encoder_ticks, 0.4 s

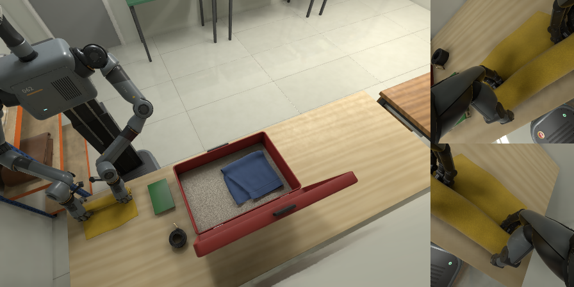R joints -3 38 -41 103 15 -67 53, 397 -213 33, -38 6 -92, 91 -14 -39, 62, tips 16 8 123, 27 86 125, 6 86 124, -16 86 121. L joints 35 23 -81 86 25 -66 73, 426 -23 33, -37 6 -93, -91 14 38, 62, tips 16 -8 123, 27 -87 124, 6 -87 124, -16 -86 121. Torso joints 849. Base. Camera 1069 229 1172, -46 26 -85, 54 84 -4
2014,2476,1583,3221,2215,1290,2654,62,16,8,123,27,86,125,6,86,124,-16,86,121,2451,2305,1126,3025,2331,1301,2880,62,16,-8,123,27,-87,124,6,-87,124,-16,-86,121,849,0,0,2048

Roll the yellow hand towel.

1985,2483,1580,3247,2199,1287,2663,62,16,8,123,27,86,125,6,86,125,-17,86,121,2433,2320,1120,3058,2314,1289,2893,62,16,-8,123,27,-86,125,6,-86,125,-16,-86,121,849,0,0,2048
